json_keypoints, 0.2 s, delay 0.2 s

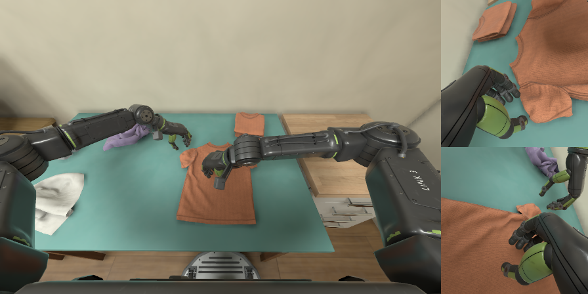R 383 23 889, -1 -4 -100, 54 84 -4, 31, tips 15 24 125, 21 70 125, 4 70 125, -12 70 122, -28 72 109. L 554 179 873, -2 3 -100, -53 84 4, 31, tips 15 -23 124, 21 -70 125, 4 -70 125, -13 -70 122, -28 -72 109. Base. Head 0 48. Camera 102 1 1368, 67 0 -74, 0 -100 0
{"right": {"points": [384.2, 27.3, 1008.9, 368.7, 1.6, 889.9, 396.4, 44.4, 888.0], "thumb": [15.1, 23.7, 124.6], "index": [21.0, 69.7, 125.4], "middle": [4.1, 69.8, 125.4], "ring": [-12.4, 69.8, 121.5], "little": [-27.5, 72.2, 109.0]}, "left": {"points": [556.5, 175.3, 992.9, 540.2, 200.5, 873.8, 567.6, 157.0, 872.0], "thumb": [14.9, -23.5, 124.3], "index": [21.1, -69.6, 125.3], "middle": [3.8, -70.2, 125.3], "ring": [-12.5, -70.1, 121.6], "little": [-27.6, -72.1, 108.9]}, "base": [0.0, 0.0, 0.000], "head": [0.002, 0.836]}

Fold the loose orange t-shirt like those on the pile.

{"right": {"points": [328.7, 80.1, 999.7, 320.0, 55.0, 879.9, 337.2, 103.1, 879.5], "thumb": [15.0, 23.4, 124.4], "index": [21.1, 69.6, 125.5], "middle": [3.8, 69.8, 125.3], "ring": [-12.4, 69.7, 122.0], "little": [-27.3, 71.9, 108.8]}, "left": {"points": [539.3, 183.8, 985.2, 529.2, 208.1, 865.4, 547.1, 160.1, 865.0], "thumb": [14.6, -23.0, 124.2], "index": [20.9, -70.0, 125.3], "middle": [3.8, -70.9, 125.3], "ring": [-12.3, -69.5, 121.6], "little": [-27.6, -72.2, 108.9]}, "base": [0.1, 0.0, 0.000], "head": [0.005, 0.835]}
